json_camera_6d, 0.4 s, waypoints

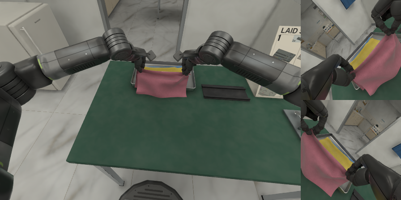R 157 -126 614, 1 54 84, -17 -83 54, 0, tips 14 38 125, 23 44 124, 6 49 125, -10 43 56, -22 42 51. L -45 -137 624, 1 54 84, -35 79 -50, 0, tips 19 -43 122, 20 -56 126, 6 -50 124, -10 -43 56, -22 -42 51. Base. Head 6 49. Camera 515, 0 -62 -78
{"right": {"position": [0.157, -0.126, 0.614], "rotation": [-0.986, 0.149, -0.079, -0.168, -0.827, 0.536], "gripper": 0.000, "thumb": [0.014, 0.038, 0.125], "index": [0.023, 0.044, 0.124], "middle": [0.006, 0.049, 0.125], "ring": [-0.010, 0.043, 0.056], "little": [-0.022, 0.042, 0.051]}, "left": {"position": [-0.045, -0.137, 0.624], "rotation": [0.935, 0.294, -0.198, -0.354, 0.792, -0.498], "gripper": 0.000, "thumb": [0.019, -0.043, 0.122], "index": [0.020, -0.056, 0.126], "middle": [0.006, -0.050, 0.124], "ring": [-0.010, -0.043, 0.056], "little": [-0.022, -0.042, 0.051]}, "base": [0.000, 0.000, 0.000], "head": [0.098, 0.850]}

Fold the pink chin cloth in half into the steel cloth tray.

{"right": {"position": [0.160, -0.143, 0.638], "rotation": [-0.986, 0.151, -0.076, -0.169, -0.836, 0.522], "gripper": 0.000, "thumb": [0.020, 0.074, 0.105], "index": [0.017, 0.031, 0.116], "middle": [0.004, 0.033, 0.115], "ring": [-0.011, 0.043, 0.056], "little": [-0.021, 0.041, 0.051]}, "left": {"position": [-0.044, -0.154, 0.649], "rotation": [0.937, 0.292, -0.191, -0.349, 0.800, -0.488], "gripper": 0.000, "thumb": [0.019, -0.071, 0.107], "index": [0.019, -0.037, 0.117], "middle": [0.005, -0.038, 0.117], "ring": [-0.010, -0.044, 0.055], "little": [-0.021, -0.041, 0.051]}, "base": [0.000, 0.000, 0.000], "head": [0.101, 0.849]}
